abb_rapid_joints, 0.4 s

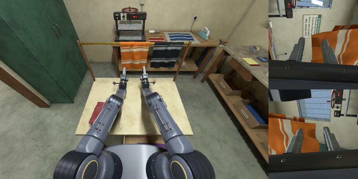R joints -11 103 -38 33 21 -65 -90, 828 -92 983, 90 7 42, 42 0 -91, 41. L joints -9 106 -41 28 23 -63 -89, 830 94 970, 90 -8 42, -42 0 91, 34. Torso joints 590. Base. Head 0 50. Camera 52 0 1599, 64 0 -77, 0 -100 0
T_ROB_R: MoveAbsJ [-10.8,103.2,-37.6,32.6,21.0,-64.7,-90.2], vmax, fine, tool0;
T_ROB_R: g_MoveTo 41.2;
T_ROB_L: MoveAbsJ [-9.2,106.3,-41.0,28.0,23.1,-63.2,-89.3], vmax, fine, tool0;
T_ROB_L: g_MoveTo 34.5;
Set_torso [589.5];
Set_base [0.0,0.0,0.0];
Set_head [0.0,49.9];

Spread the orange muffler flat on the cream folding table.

T_ROB_R: MoveAbsJ [-11.6,102.0,-37.6,34.6,20.9,-65.1,-89.8], vmax, fine, tool0;
T_ROB_R: g_MoveTo 22.3;
T_ROB_L: MoveAbsJ [-10.2,105.0,-41.0,30.3,23.0,-63.7,-88.8], vmax, fine, tool0;
T_ROB_L: g_MoveTo 22.5;
Set_head [0.1,49.9];
